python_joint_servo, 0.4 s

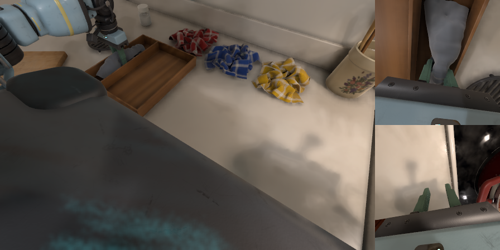R joints 114 47 -85 101 -86 98 -126, 495 -248 1056, 0 0 -100, 1 -100 0, 38. L joints 100 74 -85 72 -90 85 -2, 470 600 941, 0 -1 -100, 1 100 -1, 26. Torso joints 460. Base. Head 34 57. Camera 138 39 1363, 45 30 -84, 56 -83 0
right.servo_j([1.992, 0.826, -1.475, 1.762, -1.494, 1.708, -2.203])
right.gripper.move(0.038)
left.servo_j([1.745, 1.286, -1.489, 1.255, -1.578, 1.479, -0.043])
left.gripper.move(0.026)
torso.move(0.460)
base.move(0.000, 0.000, 0.000)
head.move(0.600, 1.001)

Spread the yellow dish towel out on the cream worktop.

left.servo_j([1.774, 1.291, -1.472, 1.263, -1.584, 1.525, -0.040])
head.move(0.598, 1.001)
